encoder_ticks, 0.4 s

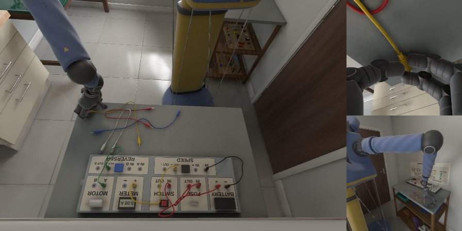R joints 78 81 -121 105 -65 -29 160, 411 -747 8, -14 -36 -92, 73 -67 15, 0, tips 0 -11 158, 15 12 160, -15 5 159. Torso joints 869. Base. Camera 961 -482 793, -49 17 -86, 21 97 8
2934,2965,672,3238,1307,1723,3873,0,0,-11,158,15,12,160,-15,5,159,869,0,0,2048

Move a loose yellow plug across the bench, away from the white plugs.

2934,2965,671,3238,1306,1723,3873,2,0,-14,158,15,16,160,-15,8,159,869,0,0,2048
